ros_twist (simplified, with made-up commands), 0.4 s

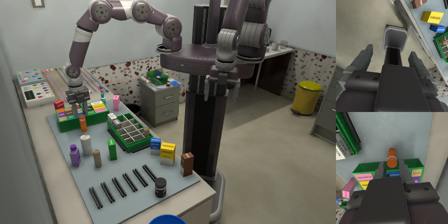R 340 -538 116, 0 0 -100, 77 -64 0, 36. L 336 100 299, 0 0 -100, 0 -100 0, 94. Base. Camera 1185 134 718, -83 -24 -50, -28 96 2

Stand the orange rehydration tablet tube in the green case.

right_twist: {linear: {x: 0.001, y: 0.000, z: -0.050}, angular: {x: 0.00, y: 0.00, z: 0.00}}
right_gripper: {position: 0.036}
left_twist: {linear: {x: 0.000, y: 0.000, z: 0.000}, angular: {x: 0.00, y: 0.00, z: 0.00}}
left_gripper: {position: 0.094}
cmd_vel: {linear: {x: 0.000, y: 0.000}, angular: {z: 0.000}}
